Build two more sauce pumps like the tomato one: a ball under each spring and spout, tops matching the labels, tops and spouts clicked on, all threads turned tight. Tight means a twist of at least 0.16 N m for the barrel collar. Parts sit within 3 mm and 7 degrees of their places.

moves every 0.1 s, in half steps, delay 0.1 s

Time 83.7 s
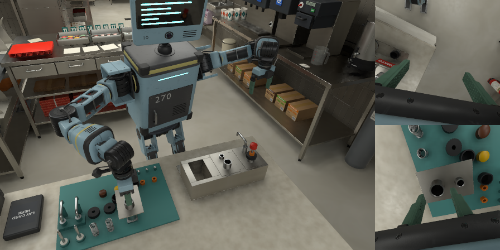C537 R449695391500600500466500594046e387641438 L596656531500600500585500553110e605627604

R500538500
R500532500
R500522500
R500512500
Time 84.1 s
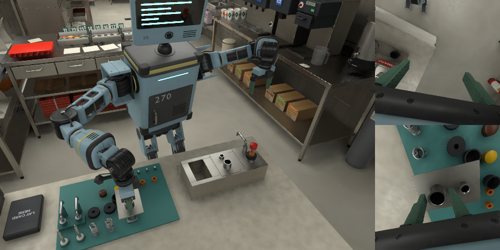C537 R449703391500600500466500594046e388644438 L596656531500600500585500553110e605627604

hold
hold
hold
R500500500498500499460
R500500500498500499460
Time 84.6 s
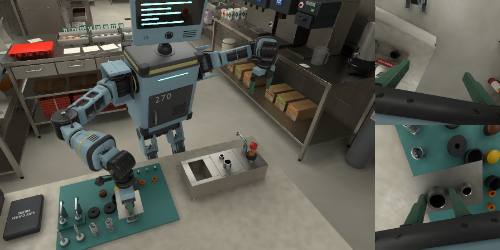C537 R449704391500600500466500594046e387644438 L596656531500600500585500553110e605627604

R500500500500500500460
hold
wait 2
R500490500
R502478501
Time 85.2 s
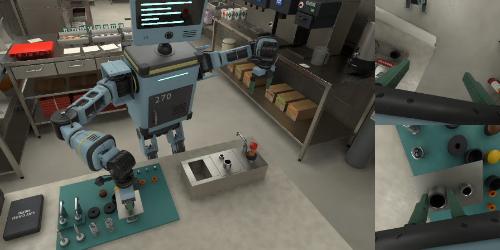C537 R449704391500600500466500594036e387644438 L596656531500600500585500553110e605627604

R511454506
R524438515e512472496
R549430528
R569434539
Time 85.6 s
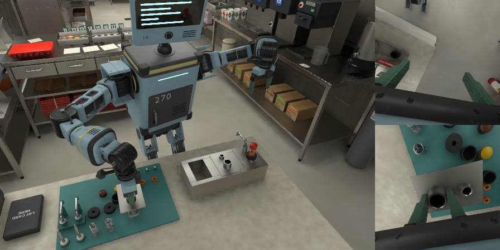C537 R455693394500600499466501594036e390639437 L596656531500600500585500553110e605627604

R582444544
R585452547
R586458550e558480487
R586464550e563478489
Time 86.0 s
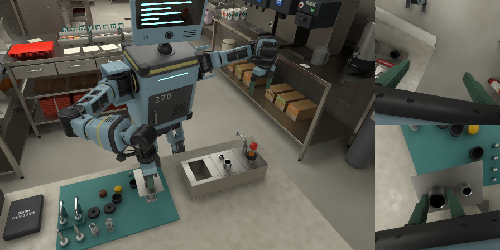C537 R473683404500600499466501594036e401636434 L596656531500600500585500553110e605627604

R588468550e569480491
R590472551e575484493
R591474549e578484496
R591476549e580484501
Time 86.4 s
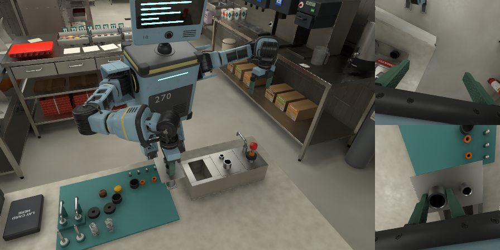C537 R493677415500600499466501594036e417632432 L596656531500600500585500553110e605627604

R590478551e581486505
R589482553e581488510
R583492548e578492513
R573494541e567494513
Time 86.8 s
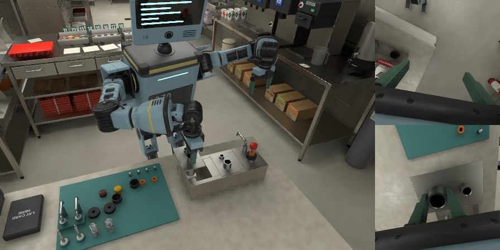C537 R512675426500600499466501594036e435630434 L596656531500600500585500553110e605627604

R551500529e549498511
R529504519e530502506
R512502508e513502505
R503502503e506502502
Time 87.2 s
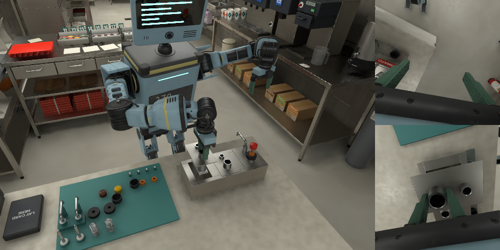C537 R520676431500600499466501594036e443630436 L596656531500600500585500553110e605627604

R502498501e502498501
Re502500501
hold
R499494502502500501500
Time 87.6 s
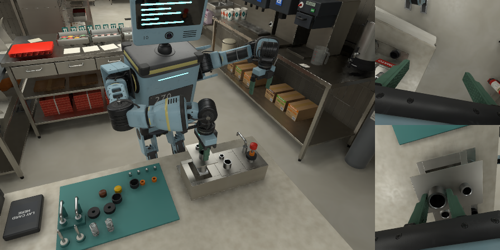C537 R520676431500600499466501594036e443630436 L596656531500600500585500553110e605627604

hold
R497498501
R500512500501500498500
R501534498500500494500
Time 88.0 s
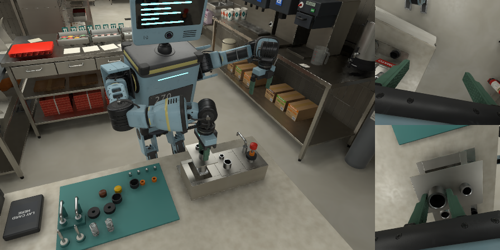C537 R520678431501600499466501594036e443631436 L596656531500600500585500553110e605627604

R501556498500500494500
R501564498499500496500e487530495
R499560502e492526497
R499546502501500498500e494522498
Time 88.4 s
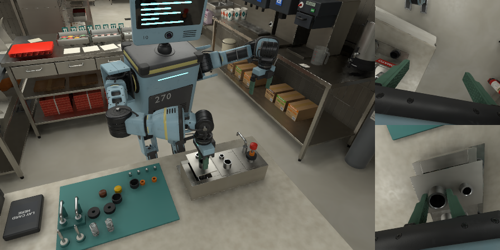C537 R520692430505600499466503594036e440638434 L596656531500600500585500553110e605627604

R499532502e498516499
R499518502
R495506502
R492500506
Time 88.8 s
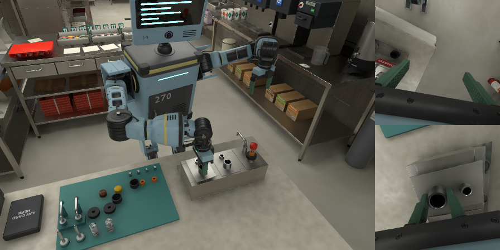C537 R520698431506600499466503594036e439641434 L596656531500600500585500553110e605627604

R489498507
R489498507
R492502506502500505500
R494508504503500510500
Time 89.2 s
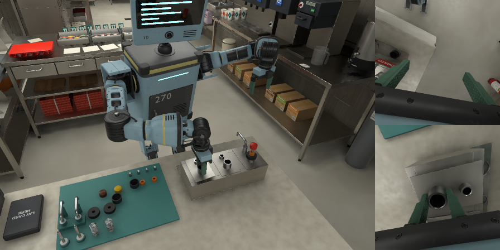C537 R519698431506600498466503594036e438641434 L596656531500600500585500553110e605627604

R499512502505500510500
R503512499505500510500
R503508499502500507500
hold
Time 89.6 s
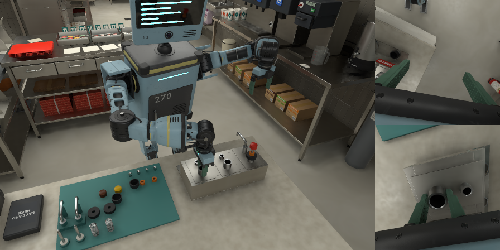C537 R520700431500600500466500594036e443642435 L596656531500600500585500553110e605627604

hold
hold
R501496498502500501500
hold
hold
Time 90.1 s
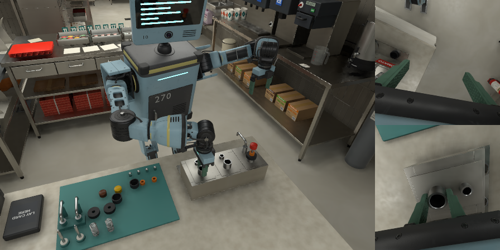C537 R520700431500600500466500594036e443642435 L596656531500600500585500553110e605627604

hold
R500494500
hold
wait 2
R500496500500500500522
